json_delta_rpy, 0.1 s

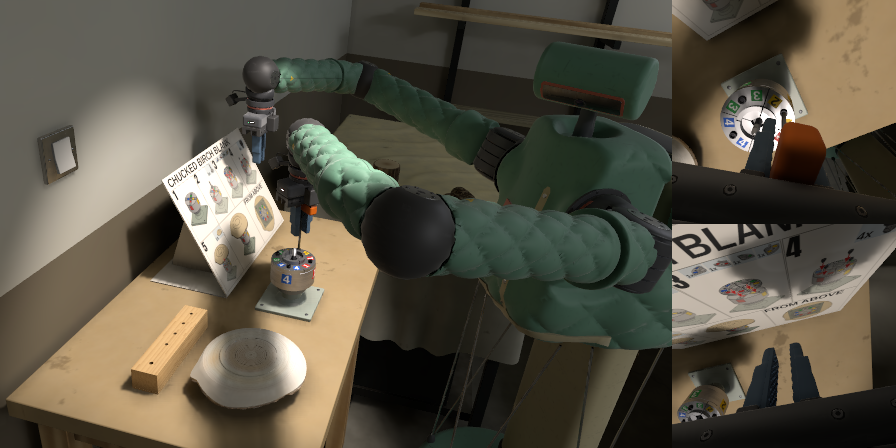R 707 -359 241, 0 0 -100, -43 -90 0, 14. L 630 -96 171, 0 -1 -100, -89 -46 0, 19. Camera 823 977 739, -22 -87 -45, -98 20 10

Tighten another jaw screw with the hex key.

{"left": {"rotation": {"roll": 0.2, "pitch": -0.2, "yaw": -12.0}, "grip": 0.00}}
